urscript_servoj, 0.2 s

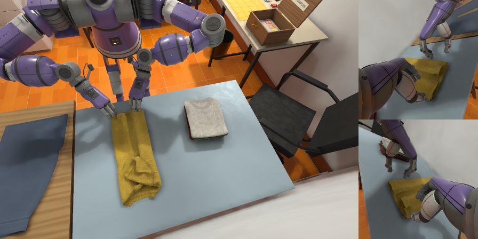R joints 100 62 -93 142 34 -56 57, 395 -84 78, 9 8 -99, 79 60 12, 41, tips 15 19 124, 21 75 125, 4 75 125, -13 76 122. L joints 120 48 -115 143 25 -61 82, 390 49 78, 9 -7 -99, -83 54 -12, 41, tips 14 -19 124, 21 -75 125, 4 -75 125, -13 -75 122. Torso joints 391. Base. Camera 873 101 758, -45 15 -88, 26 97 4
servoj([1.7454, 1.0768, -1.6221, 2.4809, 0.5862, -0.9752, 0.9899]) # right
rq_move(146) # right
set_thumb([0.015, 0.019, 0.124]) # right
set_index([0.021, 0.075, 0.125]) # right
set_middle([0.004, 0.075, 0.125]) # right
set_ring([-0.013, 0.076, 0.122]) # right
servoj([2.0962, 0.8457, -2.0114, 2.4995, 0.4388, -1.0710, 1.4342]) # left
rq_move(147) # left
set_thumb([0.014, -0.019, 0.124]) # left
set_index([0.021, -0.075, 0.125]) # left
set_middle([0.004, -0.075, 0.125]) # left
set_ring([-0.013, -0.075, 0.122]) # left
set_torso([0.391])
set_base([0.000, 0.000, 0.0000])

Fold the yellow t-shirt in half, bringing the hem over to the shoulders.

servoj([1.6811, 1.0701, -1.6467, 2.4571, 0.4846, -0.9310, 0.9876]) # right
set_thumb([0.015, 0.020, 0.124]) # right
set_middle([0.004, 0.076, 0.125]) # right
servoj([2.0359, 0.8411, -2.0506, 2.4801, 0.3208, -1.0532, 1.4541]) # left
set_thumb([0.015, -0.020, 0.124]) # left
set_index([0.021, -0.074, 0.125]) # left
set_ring([-0.013, -0.076, 0.122]) # left
